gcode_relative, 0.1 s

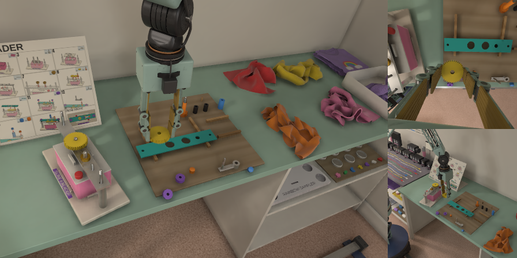R 687 -40 175, 2 -1 -100, 68 -73 2, 57. Base. Camera 78 -310 780, 72 20 -66, 39 -91 14

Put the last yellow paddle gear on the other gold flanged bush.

G91 G1 X-19.0 Y18.7 Z2.6 A0.1 B0.0 C2.5 S47.1
